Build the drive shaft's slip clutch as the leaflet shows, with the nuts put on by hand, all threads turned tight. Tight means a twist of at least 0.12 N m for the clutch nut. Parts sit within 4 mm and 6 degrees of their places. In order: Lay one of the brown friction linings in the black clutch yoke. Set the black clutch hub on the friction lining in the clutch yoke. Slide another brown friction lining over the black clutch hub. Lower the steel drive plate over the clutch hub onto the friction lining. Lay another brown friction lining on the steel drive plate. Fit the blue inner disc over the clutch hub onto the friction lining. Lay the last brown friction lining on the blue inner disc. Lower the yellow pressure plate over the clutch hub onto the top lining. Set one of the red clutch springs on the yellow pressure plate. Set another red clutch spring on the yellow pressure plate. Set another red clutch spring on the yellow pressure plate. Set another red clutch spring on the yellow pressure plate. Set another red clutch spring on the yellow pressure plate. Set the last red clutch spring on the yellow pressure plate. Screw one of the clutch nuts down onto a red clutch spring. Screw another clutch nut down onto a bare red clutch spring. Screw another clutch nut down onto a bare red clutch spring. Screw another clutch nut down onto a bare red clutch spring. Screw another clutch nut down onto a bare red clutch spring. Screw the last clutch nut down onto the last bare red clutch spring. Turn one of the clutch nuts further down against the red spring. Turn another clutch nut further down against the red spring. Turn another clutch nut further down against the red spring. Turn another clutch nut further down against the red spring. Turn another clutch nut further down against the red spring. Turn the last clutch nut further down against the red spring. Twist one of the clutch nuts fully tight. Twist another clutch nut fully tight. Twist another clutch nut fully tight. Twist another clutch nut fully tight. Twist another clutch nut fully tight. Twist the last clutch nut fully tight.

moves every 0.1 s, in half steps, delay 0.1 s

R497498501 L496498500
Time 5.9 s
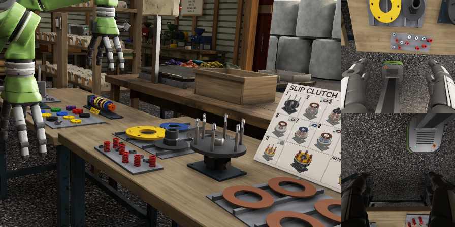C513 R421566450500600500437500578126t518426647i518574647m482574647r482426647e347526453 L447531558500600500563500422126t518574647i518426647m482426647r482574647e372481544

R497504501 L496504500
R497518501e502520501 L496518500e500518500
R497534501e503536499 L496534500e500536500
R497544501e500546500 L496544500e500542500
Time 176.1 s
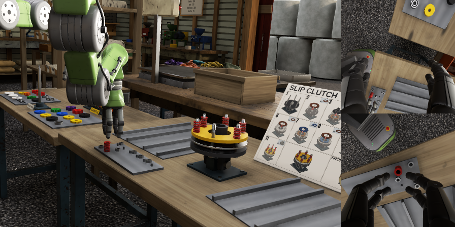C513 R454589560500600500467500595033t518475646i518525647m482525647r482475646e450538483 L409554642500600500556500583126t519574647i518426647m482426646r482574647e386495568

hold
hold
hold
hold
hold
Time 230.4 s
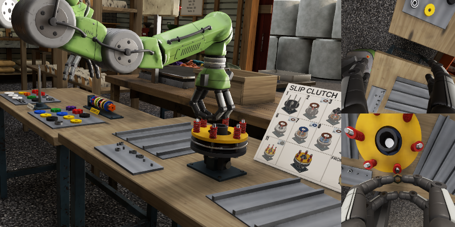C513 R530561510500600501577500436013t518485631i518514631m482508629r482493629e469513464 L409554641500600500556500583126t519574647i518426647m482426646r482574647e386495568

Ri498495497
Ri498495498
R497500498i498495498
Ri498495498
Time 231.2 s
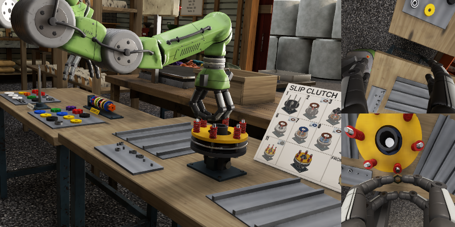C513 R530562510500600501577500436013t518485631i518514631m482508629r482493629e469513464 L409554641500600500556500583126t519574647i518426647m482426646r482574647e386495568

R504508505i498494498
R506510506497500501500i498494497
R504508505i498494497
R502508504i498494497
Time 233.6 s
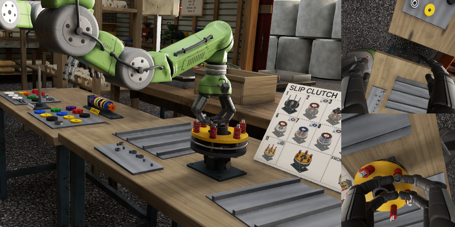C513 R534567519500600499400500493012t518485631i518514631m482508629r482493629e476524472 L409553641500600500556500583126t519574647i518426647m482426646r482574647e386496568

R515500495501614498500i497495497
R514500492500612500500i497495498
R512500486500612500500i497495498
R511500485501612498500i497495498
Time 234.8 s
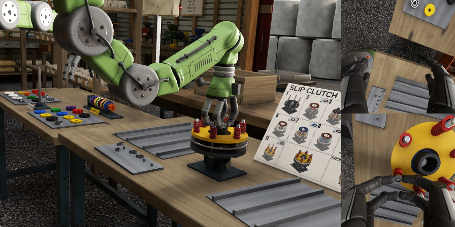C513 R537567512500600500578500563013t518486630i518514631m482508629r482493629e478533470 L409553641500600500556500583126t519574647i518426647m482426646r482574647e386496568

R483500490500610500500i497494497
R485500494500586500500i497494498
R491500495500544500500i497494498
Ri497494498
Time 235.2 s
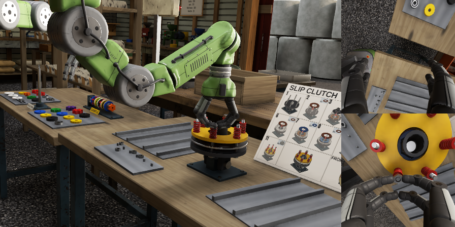C513 R535567510500600500600500507013t518486630i518515631m482508629r482493629e476533468 L409554641500600500556500583126t519574647i518426647m482426646r482574647e386496568

Ri497493497
Ri497493497
R499500497500494500500t500501500i499497499
R499500497500488500500t500501500i500500501
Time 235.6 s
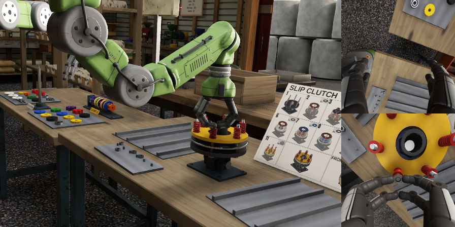C513 R535567510500600500600500508013t518486630i518515631m482508629r482493629e476533468 L409554641500600500556500583126t519574647i518426647m482426646r482574647e386496568

R504498498500462500500t500499500i500501500m500501500r500499500
R511500501500422500500t500498500i500501500m500502500r500498500
R515498506500394500500t500497500i500502499m500503500r500497500
R513498510500384500500t500497499i500502499m500504500r500496500
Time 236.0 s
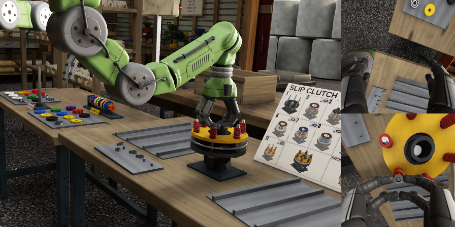C513 R537568511500600500583500555018t518484631i518518632m482509629r482491629e477531469 L409553641500600500556500583126t519574647i518426647m482426646r482574647e386496568

R510498510500384500500t500494500i500505499m500509501r500490501
R508496514500384500500t500496500m500509501
R503496515500384500500t500499500i500501500m500507501r500493501
R500498516500384500500m500504501r500496501
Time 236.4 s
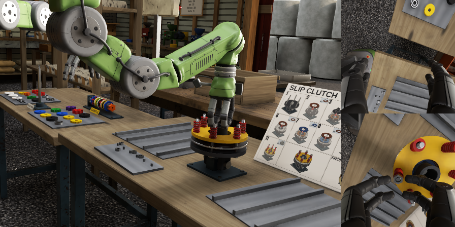C513 R539567514500600499511501599026t518479630i518522631m482518630r482482630e479527471 L409554641500600500556500583126t519574647i518426647m482426646r482574647e386496568

R497498514500384500500
R492498514502384501500
R489498512502384501500
R487498511500384500500
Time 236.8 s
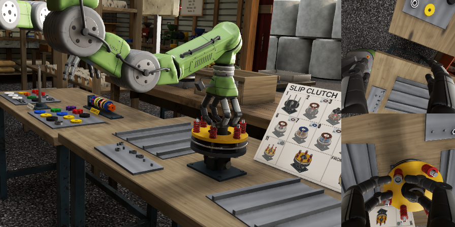C513 R537567518499600500431500572024t518480630i518520631m482520630r482480630e478524472 L409554641500600500556500583126t519574647i518426647m482426646r482574647e386496568

R484500507500384500500
R482498504500384500500
R481498501500386500500
R481498496502384501500
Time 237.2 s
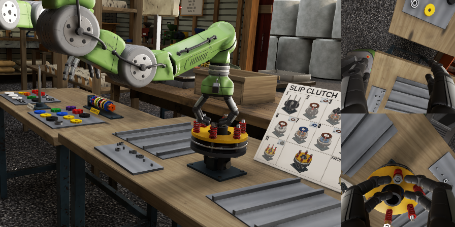C513 R534567519500600499400500494024t518480630i518520631m482520630r482480630e476521471 L409554641500600500556500583126t519574647i518426647m482426646r482574647e386496568

R482500492502384501500
R484500488500384500500
R487498486500386500500
R488498484500384500500
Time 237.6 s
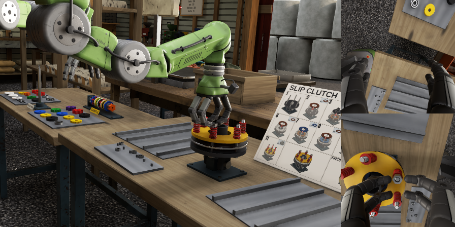C513 R531567517500600500440500420024t518480630i518520631m482520630r482480630e472518469 L409553641500600500556500583126t519574647i518426647m482426646r482574647e386496568

R492500482500384500500
R496498482500384500500
R499498481500384500500
R505500480500384500500
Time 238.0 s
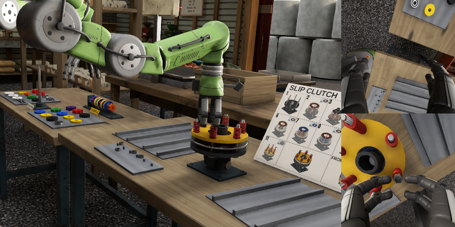C513 R530567514500600500523500403024t518480630i518520631m482520630r482480630e470515466 L409554641500600500556500583126t519574647i518426647m482426646r482574647e386496568

R504500484499410502500
R502498492500456500500
hold
R498498499500500500500
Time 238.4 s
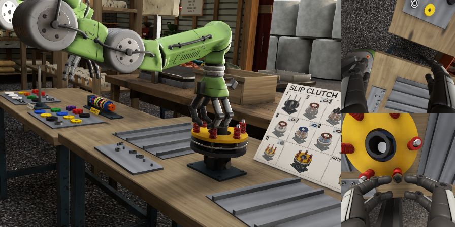C513 R531567512500600500560500420024t518480630i518520631m482520630r482480630e469513465 L409554641500600500556500583126t519574647i518426647m482426646r482574647e386496568

hold
hold
Rt500506500i500495500m500495500r500505500
R499498497500504500500
R498498499500508500500i500495500r500505500
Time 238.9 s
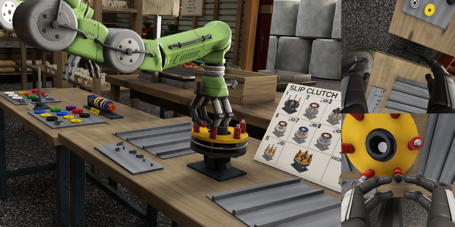C513 R531567512500600500559500419016t518484630i518517631m482517630r482483631e470513465 L409554641500600500556500583126t519574647i518426647m482426646r482574647e386496568

R497500501500518500500t500500499i500497499m500498499r500503499
R497500505500554500500t500505496i500489493m500490494r500510494
R496500511500592500500t500510493i500482488m500483489r500516489e504506509
R496498516501610498500t500511493r500515490e506506510
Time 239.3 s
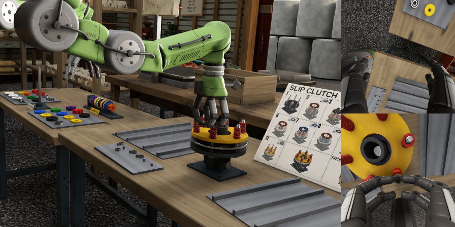C513 R530567514500600499524500403013t518485629i518514629m482508625r482493626e470514466 L409554641500600500556500583126t519574647i518426647m482426646r482574647e386496568

R500498516501614498500t501511494i500483491m500491496r500509496
R503498515500616500500t501509496i500486493m500495499r500505499
R506498513500614500500t500507497i500489495m500497500r500503500
R510498510501612498500t500505498i500492497m500500501r500500501
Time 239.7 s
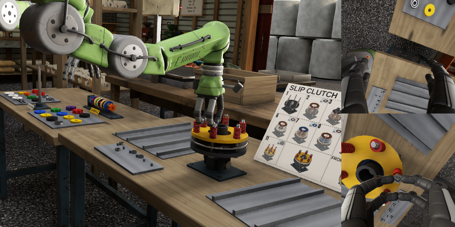C513 R531567518500600499442499418012t519486630i518514630m482506626r482494626e472517469 L409554642500600500556500583126t519574647i518426647m482426646r482574647e386496568

R514498508501614498500t500504499i500494498m500502502r500498502
R514500503500614500500t500503499i500496498m500504502r500497502
R515500502500614500500t500502499i500497498m500504502r500496502
R515500497500614500500m500504501r500496501
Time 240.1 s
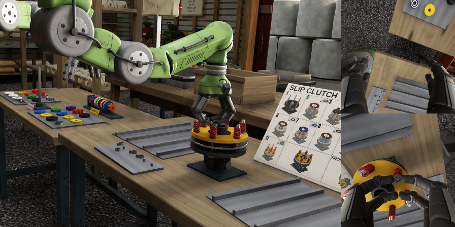C513 R534567519500600499401500490013t518486630i518515631m482510628r482491628e475521471 L409554642500600500556500583126t519574647i518426647m482426646r482574647e386496568

R515500495500614500500t500501499i500498499m500503501
R515500490501614498500m500503501r500497501
R512500486501614498500t500501500i500499500
R509498484500614500500
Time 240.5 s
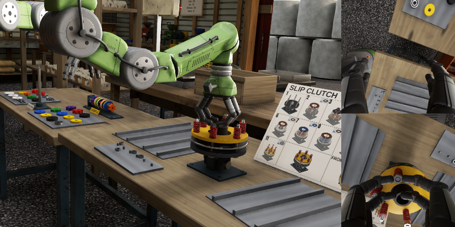C513 R537567518500600500427500569014t518485630i518515631m482513629r482488629e478524472 L409554641500600500556500583126t519574647i518426647m482426646r482574647e386496568

R507500483500612500500i500498499
R504500481500612500500t500503499i500497499m500499500r500501500
R502498480501614498500e499508495
R496498482501614498500i500496498m500498499r500502499e497510494 Le502494504
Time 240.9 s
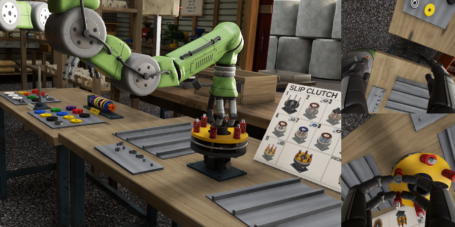C513 R539567515500600500504500600014t518485631i518515631m482513629r482488630e479527471 L409554641500600499556500583126t519574647i518426647m482426646r482574647e386496568

R492500482500614500500
R489500482500614500500e494508494
R487498486500614500500i501497499m500501501r500499501e491500492
R485498489500612500500t500501499
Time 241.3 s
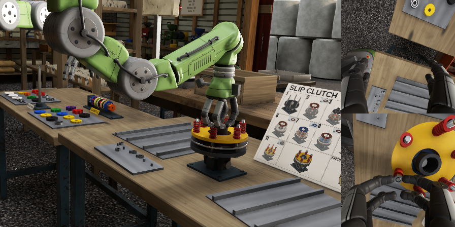C513 R537567511500600500578500563014t518485631i518515631m482512629r482489629e477528469 L409553641500600500556500583126t519574647i518426647m482426646r482574647e386495568

R484500491500606500500i501497499
R490498494500566500500i501497499
R495498497500524500500i501498499m500501500r500499500
Ri501498499
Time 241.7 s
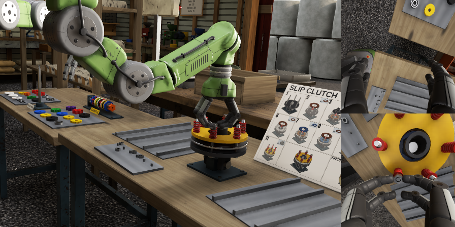C513 R535568511500600500599500517014t518485631i518516631m482513630r482488630e476531468 L409554641500600500556500583126t519574647i518426647m482426646r482574647e386495568

Ri501498499
R499498497500498500500t500501500
R501498498500492500500i500499500
R503498499500480500500t500499500i500501500
R507500499500446500500t500499500m500501500r500499500
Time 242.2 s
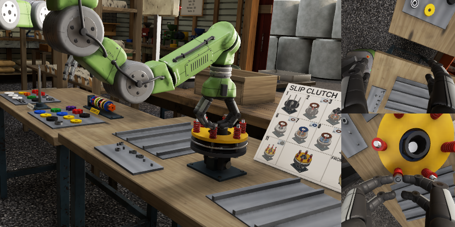C513 R535567511500600500598500521015t518485631i518516631m482513630r482487630e476530468 L409553641500600500556500583126t519574647i518426647m482426646r482574647e386495568

R512500502500410500500t500498500i500502500m500502500r500498500
R512498507500394500500t500497500i500503500m500503500r500497500
R510498510500390500500t500496500i500504500m500504500r500496500
R506498513502388501500
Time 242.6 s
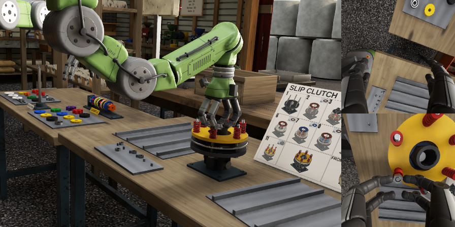C513 R538568512500600499564501577020t518482631i518518631m482515630r482485630e478527470 L409553641500600500556500583126t519574647i518426647m482426646r482574647e386495568

R504498514502390501500i500501500m500503501r500496501
R501498514500390500500
R498498515501390498500m500502501
R494498515500390500500r500499500
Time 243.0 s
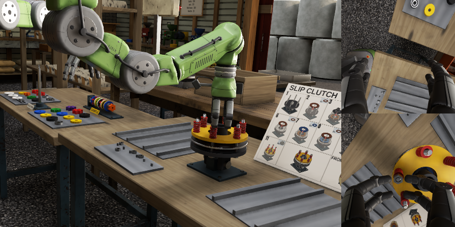C513 R539568516500600499486501599024t518480631i518520631m482519630r482481631e478524471 L409553641500600500556500583126t519574647i518426647m482426646r482574647e386495568

R490498513500390500500m500501500
R489498512500390500500
R486500508500390500500
R484498504500390500500
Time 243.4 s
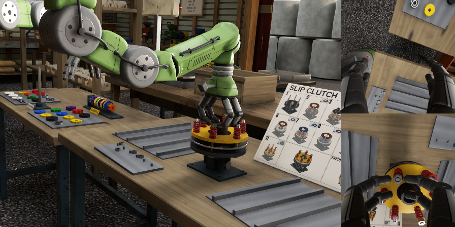C513 R537568519500600499418500557024t518480631i518520631m482520631r482481631e477521472 L409554641500600500556500583126t519574647i518426647m482426646r482574647e386495568

R483498502500390500500
R482498499502390501500
R482500495499390502500
R483500493500390500500
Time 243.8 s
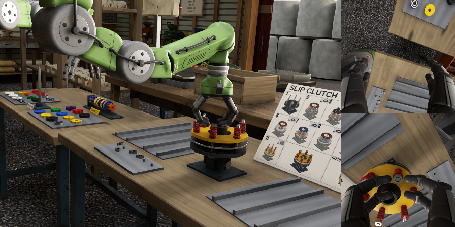C513 R533568519500600500402500478024t518480631i518520631m482520631r482481631e474518470 L409554641500600500556500583126t519574647i518426647m482426646r482574647e386495568

R484498491500390500500
R487498486500390500500
R489498482500390500500
R494498483500390500500
